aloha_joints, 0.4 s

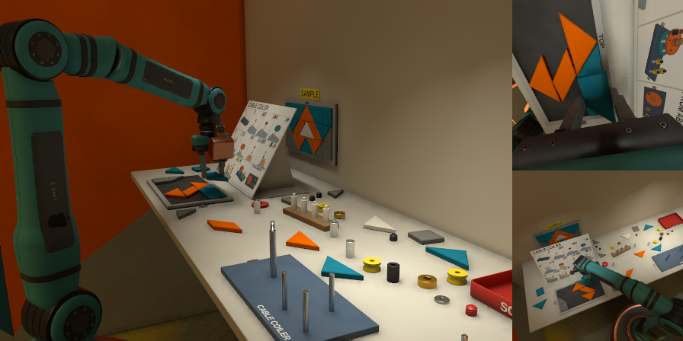R joints -12 -4 114 -1 70 119, 585 107 70, 0 -1 -100, 96 -29 1, 46. Camera -245 -1051 389, 64 74 -22, 75 -66 -3
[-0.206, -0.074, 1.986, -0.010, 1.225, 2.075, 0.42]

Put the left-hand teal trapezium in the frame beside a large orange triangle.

[-0.400, 0.048, 1.862, -0.002, 1.231, 2.302, 0.38]
